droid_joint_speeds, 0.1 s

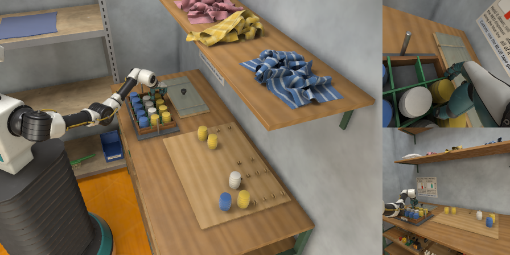R joints 63 7 47 5 -70 -4, 722 -300 68, 0 -1 -100, 100 -2 0, 76, tips 15 1 124, 24 92 126, 6 92 125, -10 41 63, -21 39 58. Torso joints 319. Base. Camera -551 -1086 1116, 69 31 -65, 41 -91 0

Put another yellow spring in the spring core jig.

[0.08, 0.03, 0.14, 0.02, -0.22, -0.01, 0.20, 0.000, 0.000, 0.000, 0.000, 0.000, 0.000, 0.000, 0.000, 0.000, 0.000, 0.000, 0.000, 0.000, 0.000, 0.000, 0.000, 0.000, 0.000, 0.00]
